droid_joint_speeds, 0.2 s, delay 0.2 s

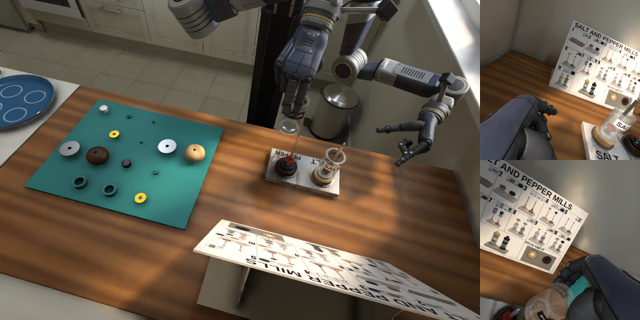R joints -11 77 -62 79 30 -111 83, 505 96 1115, 2 5 -100, 96 -26 0, 45, tips 15 17 124, 24 76 125, 7 77 125, -10 42 56, -22 42 51. L joints 79 15 -18 84 71 -93 -12, 403 390 951, 30 -81 -50, -94 -34 0, 72, tips 15 12 123, 15 -106 124, 6 -44 74, -10 -40 66, -22 -39 59. Torso joints 652. Base. Camera 928 48 1463, -57 -8 -82, -24 97 7

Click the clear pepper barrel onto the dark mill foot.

[-0.16, 0.01, -0.01, -0.19, -0.04, 0.07, 0.02, 0.69, 0.000, 0.000, 0.000, 0.000, 0.000, 0.000, 0.000, 0.000, 0.000, 0.000, 0.000, 0.000, 0.000, 0.000, 0.000, 0.00, 0.00, 0.00, 0.00, 0.00, 0.00, 0.00, 0.25, 0.000, 0.000, 0.000, 0.000, 0.000, 0.000, 0.000, 0.000, 0.000, 0.000, 0.000, 0.000, 0.000, 0.000, 0.000, 0.000, 0.000, 0.000, 0.00]
